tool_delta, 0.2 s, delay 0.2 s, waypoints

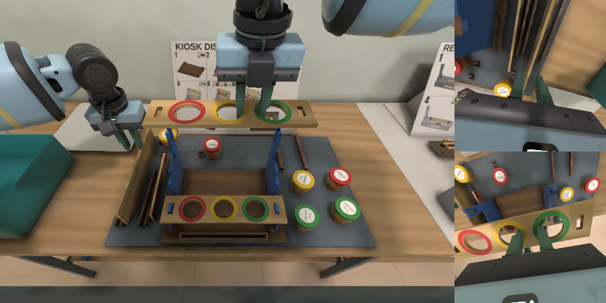R 42 222 275, 0 100 0, 100 0 0, 27. L -249 388 351, -1 100 0, -100 -1 -7, 22. Base. Head 0 50. Camera 518, 0 77 64, 100 0 0

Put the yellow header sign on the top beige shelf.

R493486574500500500473 L500500511500500508500 B500501500 E500500
